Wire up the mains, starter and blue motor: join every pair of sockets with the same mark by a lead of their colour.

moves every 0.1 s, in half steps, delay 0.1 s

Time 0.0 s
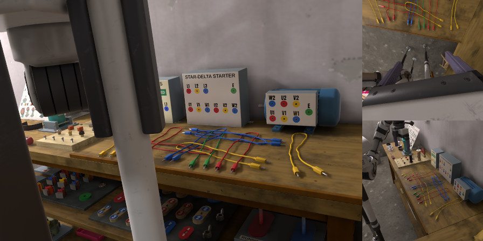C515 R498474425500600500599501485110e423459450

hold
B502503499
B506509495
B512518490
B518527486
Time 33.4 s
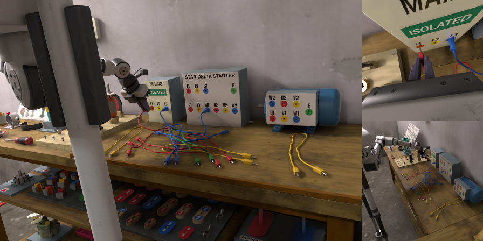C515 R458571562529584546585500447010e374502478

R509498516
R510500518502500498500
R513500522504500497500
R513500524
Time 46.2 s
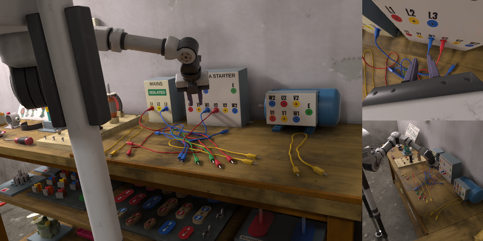C515 R502561520501585552600499499024e413490491

R388532511498432500500
R395540507498436500500
R405546505498440500500
R421548502498450500500
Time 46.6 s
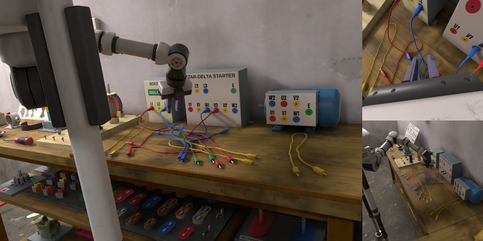C515 R483566521480586547592499540024e407491490

R443546499498464500500
R465536499498478500500e486526503
R485520499500490500500
hold
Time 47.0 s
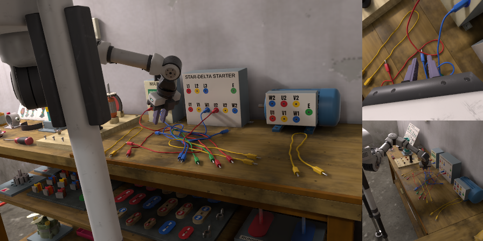C515 R470576521468587538577500564024e403497490

hold
hold
hold
R496512503491506494496
R495524503483510487500
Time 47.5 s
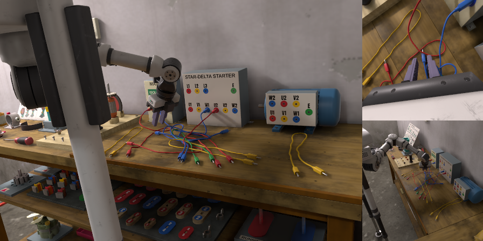C515 R470576521468587538576500564024e403497490

R493530504485510487500
R498530500492506491500
R500528498
R500524500
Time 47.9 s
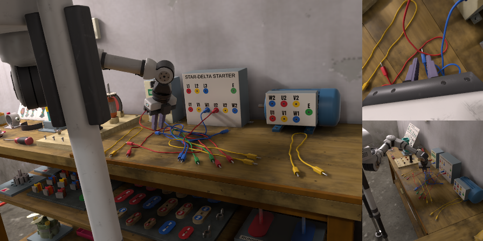C515 R469582522477592532580500560020e397502489

R500516500
R500512500
hold
hold
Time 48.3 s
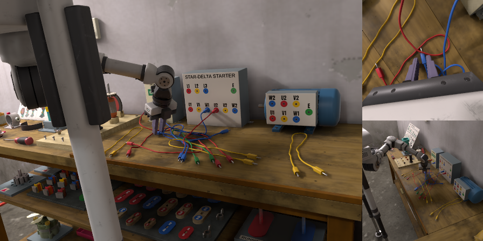C515 R469585522477592532580500560020e397503490

hold
R500500500498500500480
hold
hold
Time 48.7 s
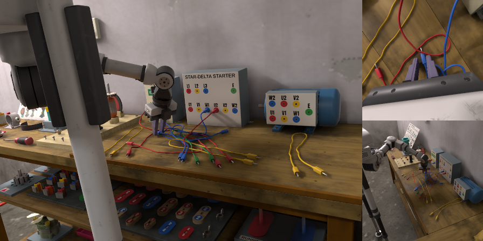C515 R469585522477592531580500560020e398503490

hold
hold
hold
R504492497500504500500
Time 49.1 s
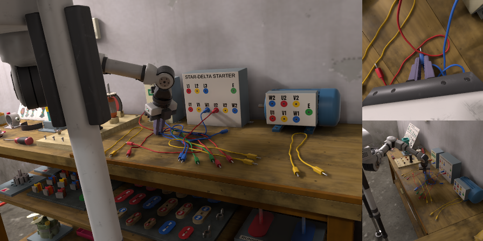C515 R469585522477592531580500560010e398503490

R507480493500510500500
R511472485500516500500
R516474480500524500500
R518478476500528500500
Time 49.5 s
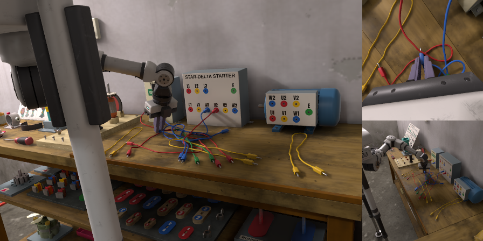C515 R470581520479592533585500553010e397500489

R518482476500528500500
R514488481500522500500
R508494490500512500500
R504500497
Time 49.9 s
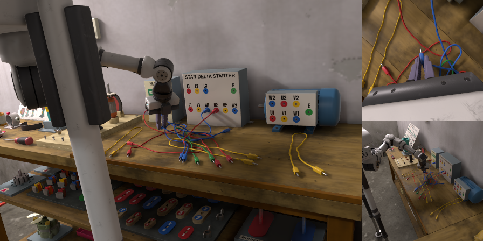C515 R473578516485592536592500538010e396498488

hold
hold
hold
R506470501500506500500
R515440503502512500500
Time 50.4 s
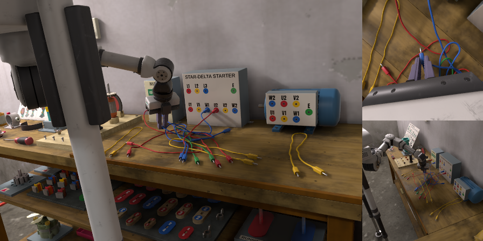C515 R474578515486592536593500537010e396496488

R526412505502520502500e498460490
R534404507504526501500
R547402511504534501500
R560408512506540501500
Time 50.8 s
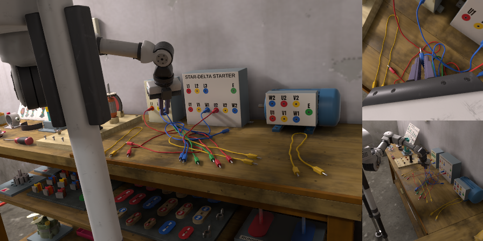C515 R478563516490591539597500524010e396490486

R575420515508550500500
R585434517508556500500
R588456519510560498500
R586480519510558498500
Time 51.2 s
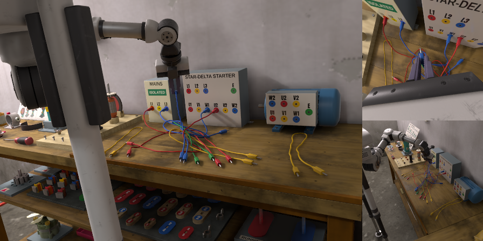C515 R493546519504589545600500491010e401484486

R571512518507552496500
R555536517505544497500
R533548514505532497500
R517546511504520497500
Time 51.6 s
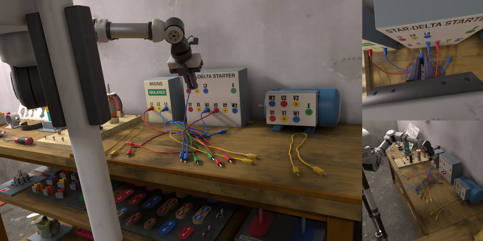C515 R508547523522587545590500456010e405488489

R505530505
R500512502500502500500
hold
hold
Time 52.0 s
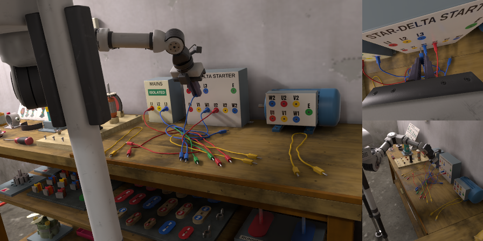C515 R510553524527586544585500448010e404493490

hold
hold
hold
hold
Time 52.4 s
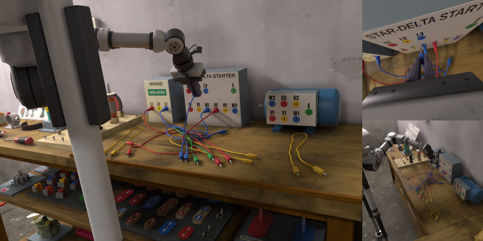C515 R510553524527586544585500448010e405493490

R511496506
R520492510
R523494512
R515496511
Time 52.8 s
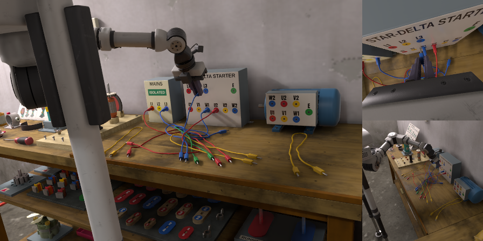C515 R512552525527586544585500448010e407492490

R510498510
R506500511
R506500511
R506500511
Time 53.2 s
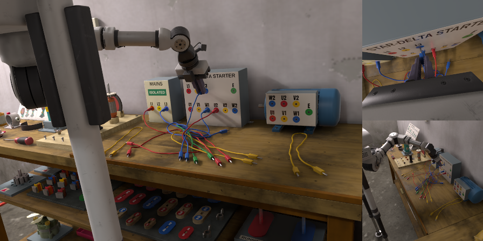C515 R514552527527586544585500448010e409493491

R509500513
R509500516
R512500518
R513502522502500500500
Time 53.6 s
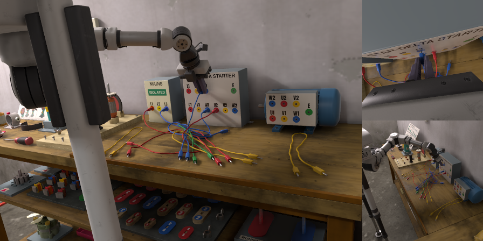C515 R516552530527586543585500448010e411493491

R513504522504502497500
R515504523
R515504525
R515504523507500496500
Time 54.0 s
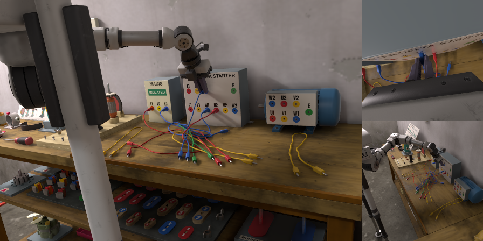C515 R516552531526587543585500448010e412494492

R509504516505500497500
R506502509
R504502507
hold
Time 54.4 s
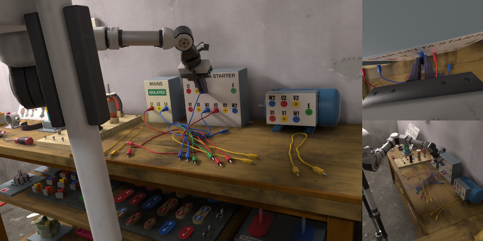C515 R516552531526586543585501448010e412493491

R506502509502500498500
hold
hold
R506502509504500497514
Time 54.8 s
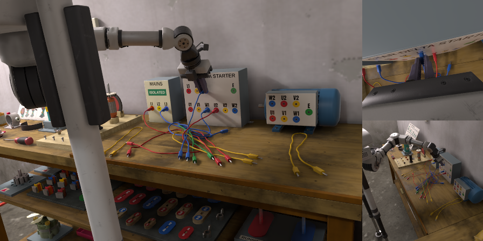C515 R516552531526586543585500448010e412493492

hold
hold
hold
hold
R500500500500500500500
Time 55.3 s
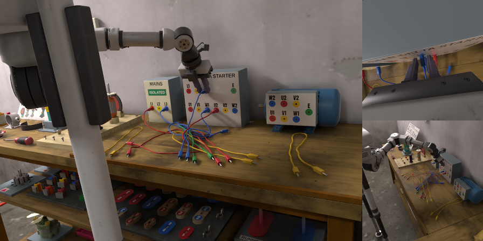C515 R517552532527586544585500448024e412494492

R497496496
R493482487500504500500
R490468473500508500500e480490494
R496468452498518502500
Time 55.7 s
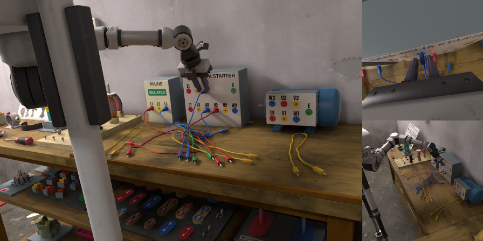C515 R516550530528586544584500446024e411493491

R505484436495526503500
R523522434495530505500
R535560444495530505500
R545584452495530505500
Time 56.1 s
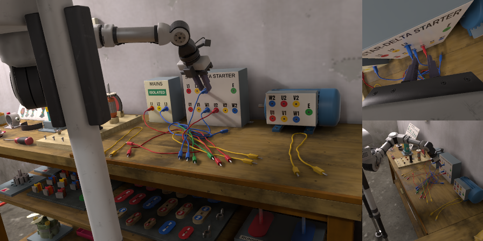C515 R520552517533588535572501430024e410494491

R542588457495528503500
R537586460496524503500
R530580465498520502500
R521566473498516502500
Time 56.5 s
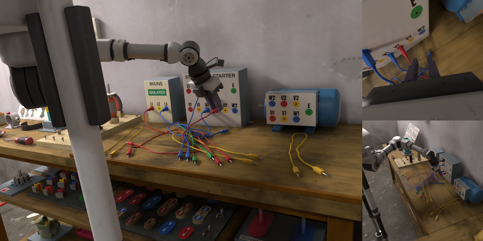C515 R527567509536589527559500420024e415501493

R513548483498510502500
R504526491
R502508498
hold
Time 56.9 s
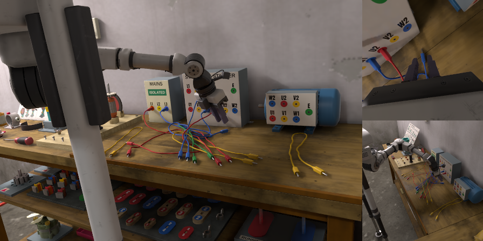C515 R529576506537590524554500416024e419506494

hold
R500512500500502500500
R498526500
R498534500500502500500
R500532500
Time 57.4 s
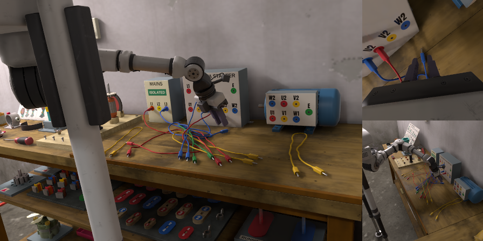C515 R529579506537590524554500416024e419508495

R500528500
R500524500
R500516500
R500512500
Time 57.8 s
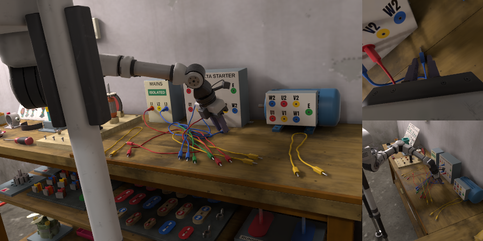C515 R529585506537590523553500415024e419511495

hold
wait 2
R500500500500500500476
hold
hold
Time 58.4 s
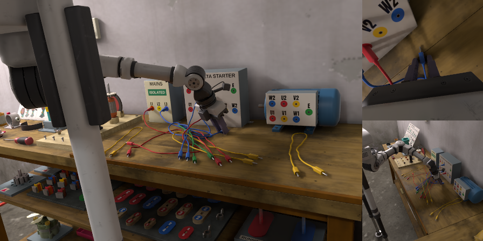C515 R529586506537590524553500415024e419512495

hold
hold
hold
R500492500500498500500
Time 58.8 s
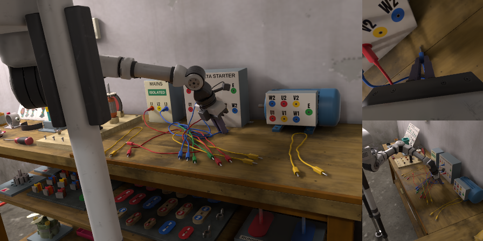C515 R529586506537590524553500415010e419512495

R500476500500492500500
R500464500500484500500e502484500
R500460500500476500500e510486500
R500462500500472500500
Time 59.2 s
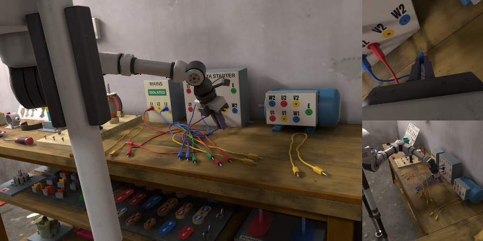C515 R529581506535590526560500420010e420510495

R500464500500470500500
R500474500500476500500
R500486500
hold
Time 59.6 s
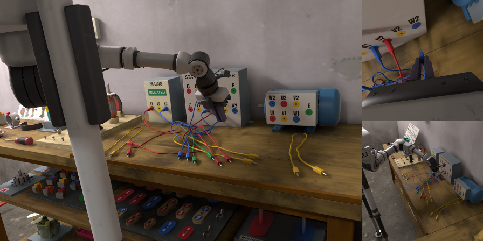C515 R529574506530590532573500432010e423506495

hold
hold
R517488474500498500500
R534476446502494498500
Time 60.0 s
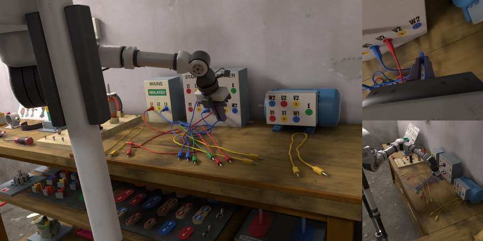C515 R529574506529590532573500432010e423506495

R551470420502492498500
R557474411502492498500
R565478407502492500500
R572478412502492500500
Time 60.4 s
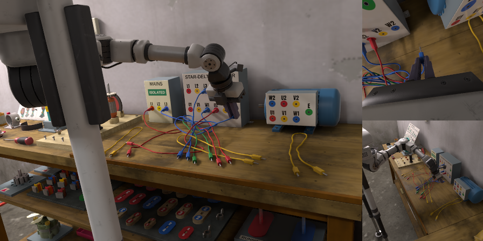C515 R541568488529589535577500437010e438502493

R582476422502492498500
R592474432502492498500
R599476447502490498500
R603486456502490498500e607510456
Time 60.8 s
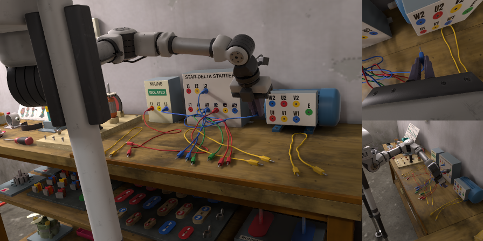C515 R556564475527588538581501441010e455500489

R594518472502492498500
R580548484502492498500
R550562496502494498500
R525554501502496498500
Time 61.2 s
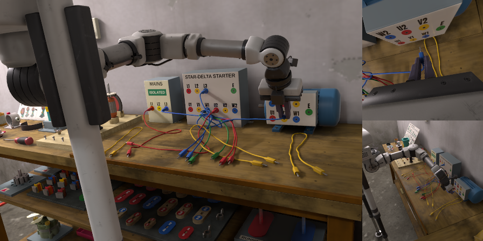C515 R574569470525588541584501446010e474504481

R509534502500498498500
hold
R500504502
hold
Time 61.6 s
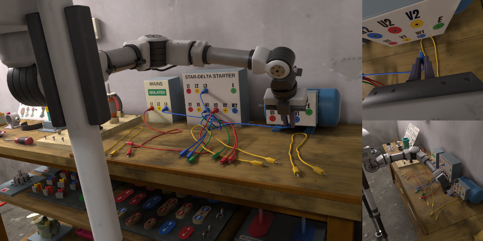C515 R575575470525588541585501447010e478508479

hold
hold
hold
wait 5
R511498506502500498500
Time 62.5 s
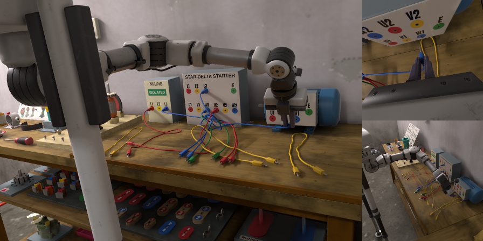C515 R575575470525588541585501447010e478508479

R523496512504500497500
R523496514
R517498513502502498500
R511500514
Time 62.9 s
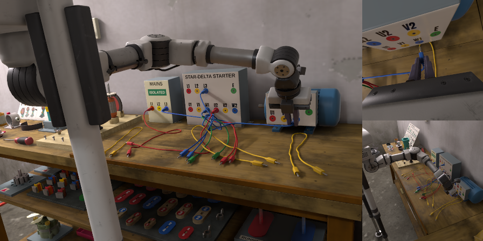C515 R579574472526586543585500447010e480508477

R507500513
R506500511
R506500511
R506500511
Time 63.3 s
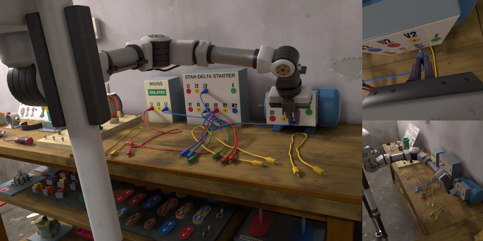C515 R581574474526586543585500447010e480508477

R506500511
hold
R503500505
hold
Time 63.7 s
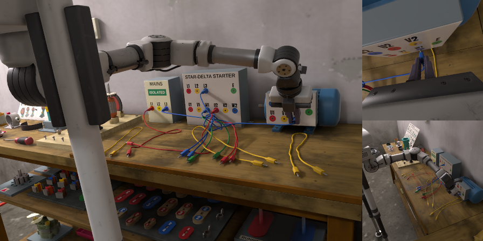C515 R581574476526586543585500447010e481509477

hold
R504500507
R507500513502500498500
R509500516
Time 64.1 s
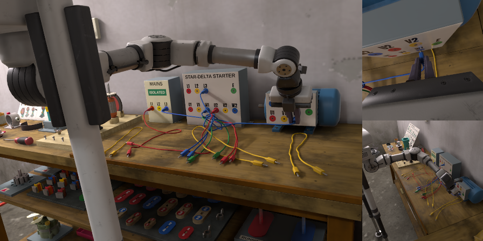C515 R582574476526586543585500447010e481509477

R512500520
R515502523504500497500
R513502524
hold
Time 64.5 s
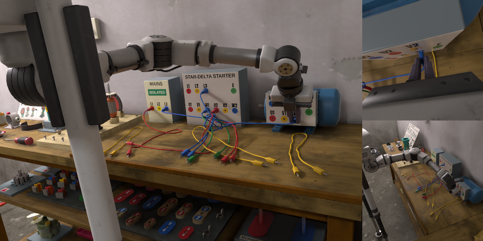C515 R582574477526587543585501448010e481509476

hold
R509502516
R504500509503502495500
R504500507
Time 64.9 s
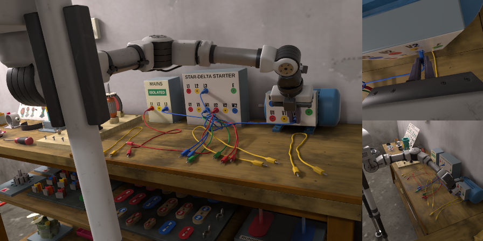C515 R582574477526587543585500447010e481509476

R504500507
hold
hold
R504500507502500498514
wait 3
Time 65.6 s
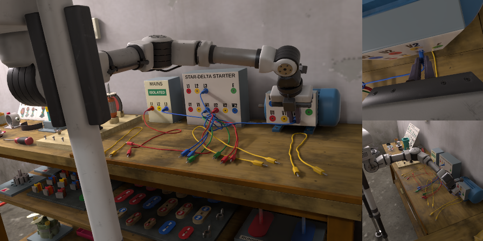C515 R582574477526586543585500447010e481509477

hold
hold
R495492497500492500500
R489478488500476500500
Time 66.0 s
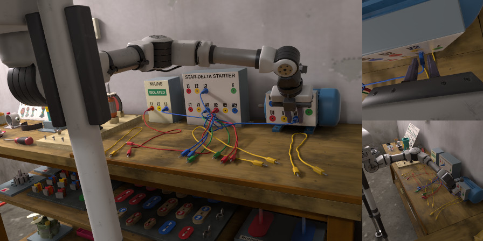C515 R583574478527586543585500448024e481509477

R481468477500460500500
R474464473500448500500
R468466472500440500500
R461470471500434500500
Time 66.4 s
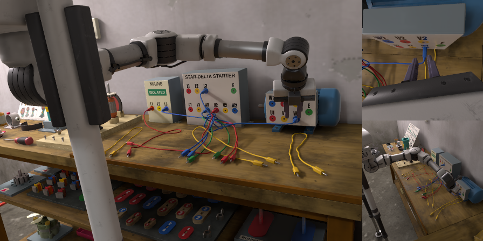C515 R578567473510586550598499481024e486505472

R458478472500432502500
R455484470500432502500
R456488472500432500500e523478473
R454492473500432500500e517456472
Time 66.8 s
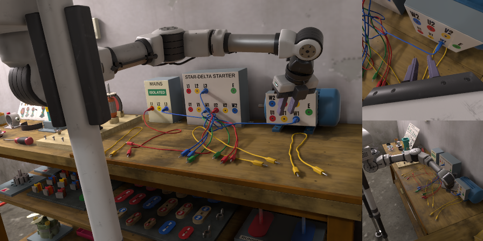C515 R569563467486586549596500528024e492503466

R452492475500432500500e516444470
R452496475500430500500e508458478
R452498477500430498500e503468487
R450502477500432500500e496484499
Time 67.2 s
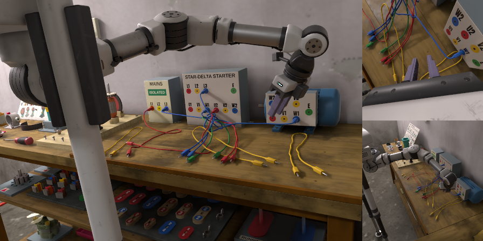C515 R559562462465586536571500570024e493494462

R449504478498432500500
R449506478498430500500
R449508478500430500500
R450510477500432500500
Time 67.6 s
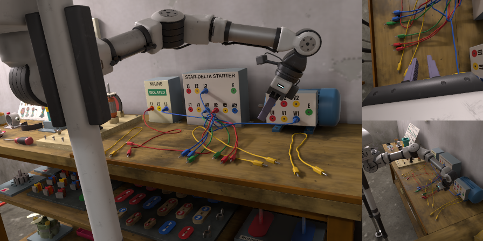C515 R550563458453586518536500593024e491494465

R450512477500432500500
R450512477500432500500
R450512477500432500500
R450514477500430498500
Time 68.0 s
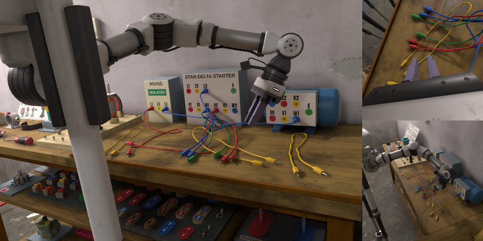C515 R538566453450586492483500598024e481495474

R450518477500430498500e432490545
R450522477500432500500e426500546
R453526479498434500500
R457528480498436500500
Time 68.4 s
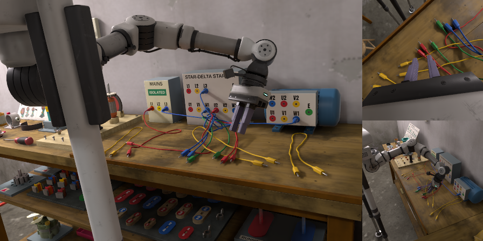C515 R529569449459587472443500582024e470494481

R461528481500444500500
R468528484500454500500
R477522488500468500500
R489512494500484500500
